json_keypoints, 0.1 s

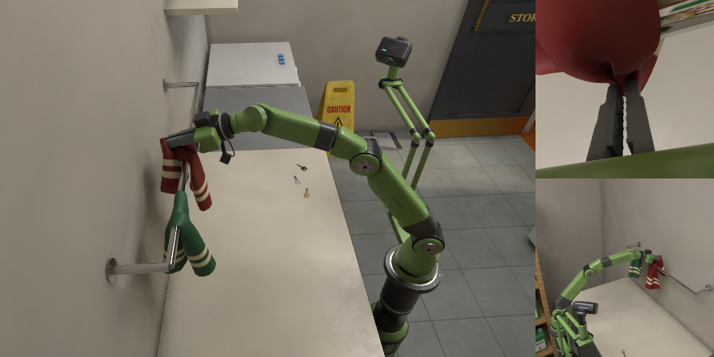R 682 -131 444, 95 -6 -30, 6 100 0, 6. Camera 479 595 984, -5 -73 -68, -100 6 0
{"arm": {"points": [567.5, -124.5, 479.7, 681.2, -144.4, 444.2, 682.7, -118.1, 444.2]}}

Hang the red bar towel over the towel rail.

{"arm": {"points": [567.8, -123.9, 478.1, 680.9, -142.6, 440.7, 682.3, -118.5, 440.7]}}
